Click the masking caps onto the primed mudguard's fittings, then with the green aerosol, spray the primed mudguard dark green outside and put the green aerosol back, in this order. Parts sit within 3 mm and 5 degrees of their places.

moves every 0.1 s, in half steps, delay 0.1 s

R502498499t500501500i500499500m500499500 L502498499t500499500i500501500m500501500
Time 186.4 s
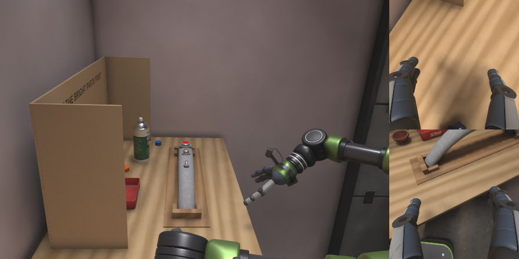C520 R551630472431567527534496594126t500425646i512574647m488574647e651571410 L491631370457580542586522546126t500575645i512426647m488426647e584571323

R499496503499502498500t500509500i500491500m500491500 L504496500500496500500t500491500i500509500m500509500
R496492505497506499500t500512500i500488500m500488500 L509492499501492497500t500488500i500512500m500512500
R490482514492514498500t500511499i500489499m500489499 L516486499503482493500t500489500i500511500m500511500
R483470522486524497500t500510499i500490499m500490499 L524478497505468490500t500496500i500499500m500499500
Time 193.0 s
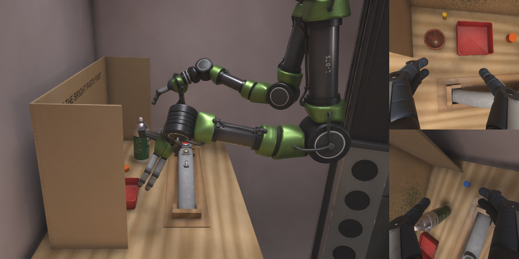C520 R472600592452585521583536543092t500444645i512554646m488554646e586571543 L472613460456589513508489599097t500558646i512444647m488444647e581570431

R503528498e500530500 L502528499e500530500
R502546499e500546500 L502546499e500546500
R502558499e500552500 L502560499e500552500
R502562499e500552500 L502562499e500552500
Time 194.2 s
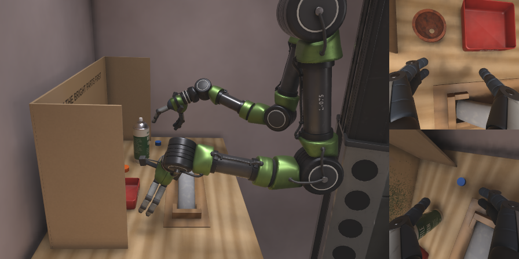C520 R472621592452585521583536543092t500444645i512554646m488554646e586593543 L472634460456589514508489599097t500558646i512444647m488444647e581591431

hold
hold
R499500503498502497500t500508500i500492500m500492500 L500498500497504502500t500493500i500507500m500507500
R496502505494506494500t500513500i500488500m500488500 L497496499493510504500t500488500i500512500m500512500
R493502507490510488500t500512500i500488500m500488500 L494492499488518510500t500488500i500512500m500512500
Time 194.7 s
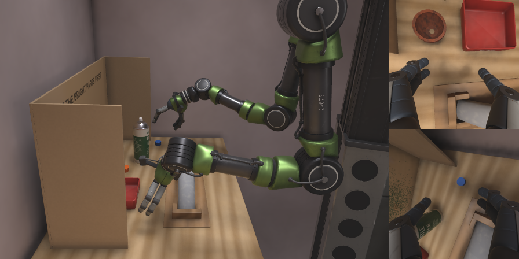C520 R472621593454586520584535541079t500451645i512548646m488548646e585592543 L472634460455589513510490599085t500552646i512450647m488450647e581591431

R491504508484516482500t500512500i500488500m500488500 L491488496481526515500t500488500i500512500m500512500
R490504506480526475500t500512500i500488500m500488500 L483484496472538520500t500488500i500512500m500512500
R492504505475534468500t500503500i500498500m500498500 L478480495466548524500t500488500i500512500m500512500
R490506506474542462500t500511498i500492499m500492499 L471478495458558527500t500488500i500512500m500512500
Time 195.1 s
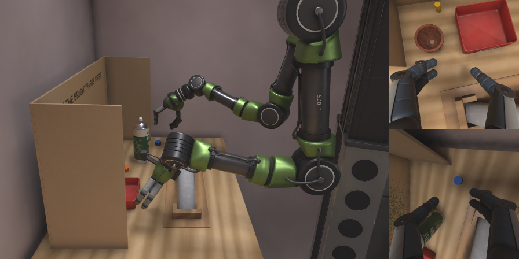C520 R470623594468594515593527526054t500464645i512535647m488535647e578591547 L469631459448585510530507595056t500537646i512464647m488464647e578592431

R486508509472548459500t500501500i500499500m500499500 L465476494454564529500t500495500i500503500m500503500
R477516517474548462500t500509498i500492499m500492499 L459476495451568531500t500493498i500505499m500505499
R472522523478542469500t500500501i500498501m500498501 L456478494450570529500t500496500i500504500m500504500
R473532524484530479500t500506500i500496500m500496500 L453478497449570528500t500496500i500505500m500505500
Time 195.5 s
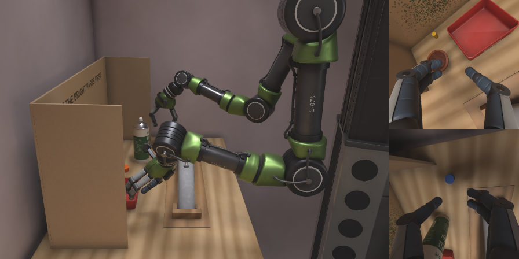C520 R467626596493600504600507496043t500470644i512530646m488530646e564586554 L461627458437577510560540569040t500528645i512471646m488471646e571593431

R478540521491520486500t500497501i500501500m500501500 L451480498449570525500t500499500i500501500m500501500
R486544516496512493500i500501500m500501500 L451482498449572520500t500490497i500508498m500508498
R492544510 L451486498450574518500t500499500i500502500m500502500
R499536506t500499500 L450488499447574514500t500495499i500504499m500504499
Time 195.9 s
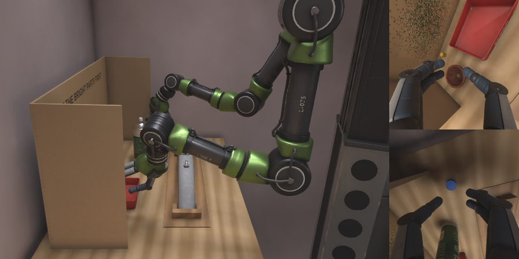C520 R464633600500600500599500486045t500468645i512531646m488531646e558583557 L452624458432571517573565522029t500522644i512477646m488477646e561593432

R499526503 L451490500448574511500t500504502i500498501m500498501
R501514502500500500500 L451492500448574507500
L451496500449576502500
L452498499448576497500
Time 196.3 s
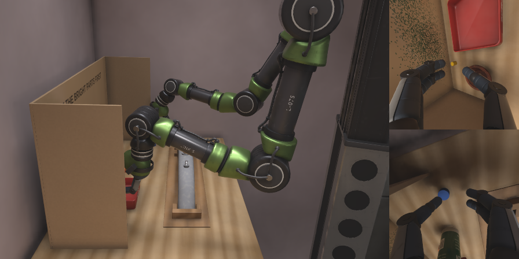C520 R464637600500600500599500486046t500468645i512531646m488531646e558583557 L443623459437574524567567468033t500525646i512475646m488475646e548592435

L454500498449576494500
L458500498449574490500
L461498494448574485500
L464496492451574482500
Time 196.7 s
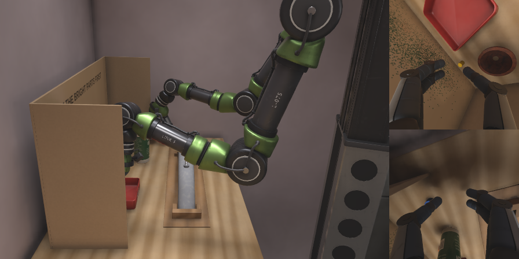C520 R464637600500600500599500486046t500468645i512531646m488531646e558583557 L435624458453585525544547424034t500526646i512475647m488475647e535589438

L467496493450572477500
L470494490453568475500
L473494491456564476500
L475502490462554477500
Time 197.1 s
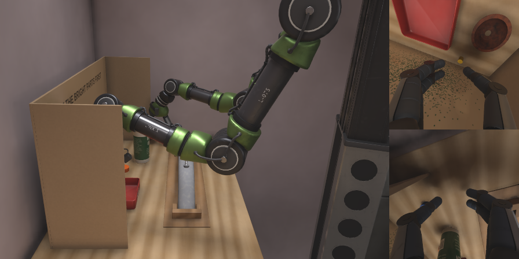C520 R464637600500600500599500486046t500468645i512531646m488531646e558583557 L430623457475596514511518402034t500526646i512475647m488475647e524584443

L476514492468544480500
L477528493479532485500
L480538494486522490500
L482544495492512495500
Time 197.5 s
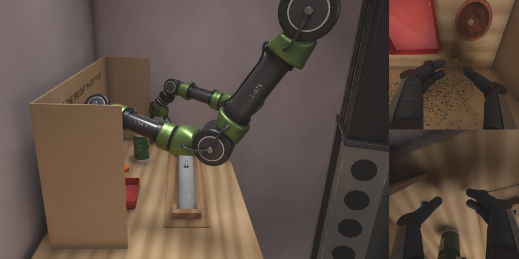C520 R464637600500600500599500486046t500468645i512531646m488531646e558583557 L425627456487599503489502401034t500526646i512475647m488475647e517581446

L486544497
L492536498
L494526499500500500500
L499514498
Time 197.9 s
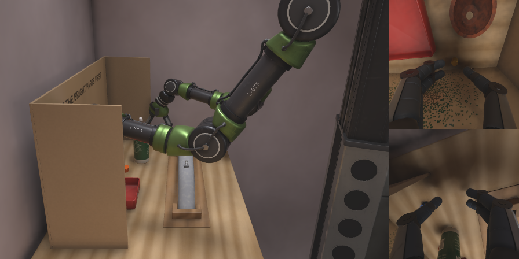C520 R464637600500600500599500486046t500468645i512531646m488531646e558583557 L423634455488599502487500401034t500526646i512475647m488475647e515579446

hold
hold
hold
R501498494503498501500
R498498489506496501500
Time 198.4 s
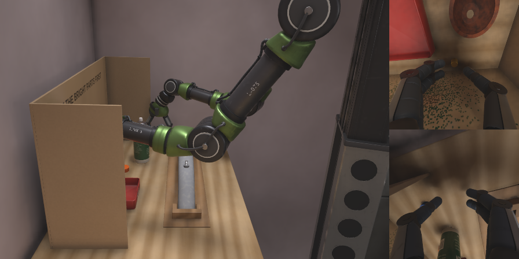C520 R464637600500600500599500486046t500468645i512531646m488531646e558583557 L423635455488599502487500401034t500526646i512475647m488475647e515579446

R495496477512490500500
R486496466516486499500
R468496456521482499500
R447498453521482499500
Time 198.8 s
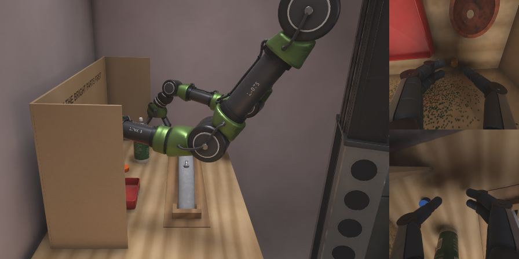C520 R461637595500600509600500493046t500468645i512531646m488531646e558584554 L423635455488599502487500401034t500526646i512475647m488475647e515579446

R429498462516488499500 L502500499
R420498477
R424500489503498501500
R436500493
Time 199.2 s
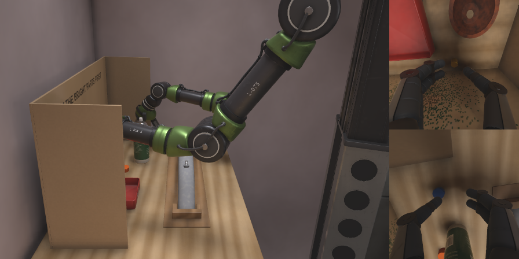C520 R447637591501599516600500499046t500468645i512531646m488531646e547578554 L423635455488599502487500401034t500526646i512475647m488475647e515579446

R455500496
R472498497
R487496499
hold
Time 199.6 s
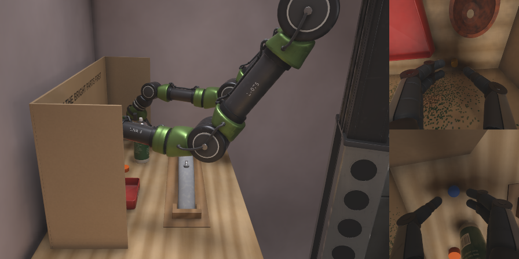C520 R441637590500599516600500499046t500468645i512531646m488531646e541574555 L423635455488599502487500401034t500526646i512475647m488475647e515579446

hold
hold
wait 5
R501504502 L499502498
R502510503 L493510497
